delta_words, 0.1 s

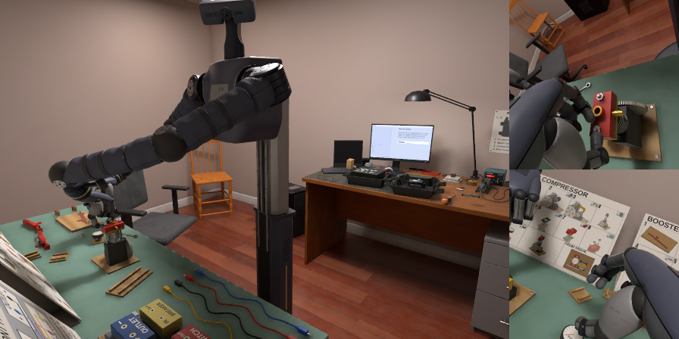R -594 400 1118, 5 81 -58, -52 -47 -71, 46, tips 15 16 124, 24 77 126, 7 77 126, -10 40 66, -21 39 60. L -479 396 924, -1 100 0, -25 0 -97, 6, tips 18 -31 106, 18 -60 107, 7 -44 65, -9 -41 58, -22 -41 53. Base. Camera 1383, 0 23 97, 100 2 0

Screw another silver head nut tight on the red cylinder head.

R right 0 open 1t500500500i500500500m500501500r500500500l500500500 L left 1 up 1 near 2 ccw 16t500500499i500501501m500500500r500500500l501500499 B500500500
